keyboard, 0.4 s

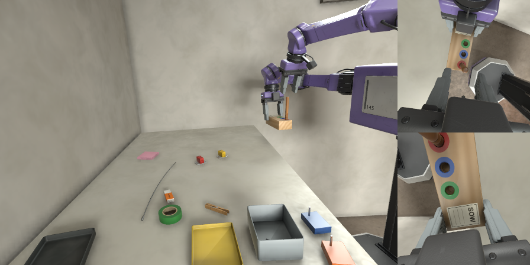R 342 245 1077, 2 99 -17, -99 0 -13, 59. L 369 107 965, -5 94 34, 99 0 14, 41. Base. Camera 378, -2 26 96, 100 8 0

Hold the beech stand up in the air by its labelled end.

R> x10 L> d1 f8 w1 i1 e1 j1
